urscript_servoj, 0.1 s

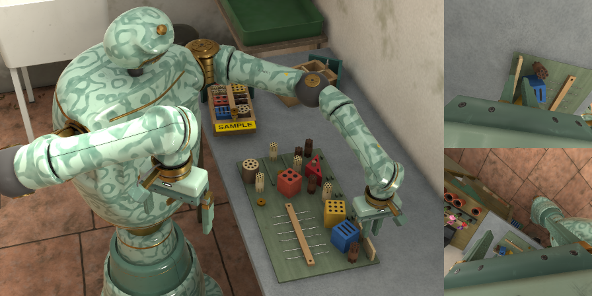R joints 148 41 -113 86 -103 135 -113, 441 -261 456, -1 0 -100, -96 -26 1, 110. L joints 97 21 -114 48 133 -88 13, 626 236 88, -1 0 -100, -61 -79 0, 16. Torso joints 347. Base. Camera 968 -748 1262, -48 57 -67, 77 64 -2
servoj([2.5907, 0.7218, -1.9713, 1.5075, -1.8016, 2.3542, -1.9750]) # right
rq_move(0) # right
servoj([1.7004, 0.3579, -1.9856, 0.8349, 2.3134, -1.5352, 0.2200]) # left
rq_move(217) # left
set_torso([0.347])
set_base([0.000, 0.000, 0.0000])

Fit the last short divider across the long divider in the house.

servoj([1.6735, 0.3524, -1.9815, 0.8182, 2.2952, -1.5144, 0.2052]) # left
set_base([0.000, 0.000, -0.0002])
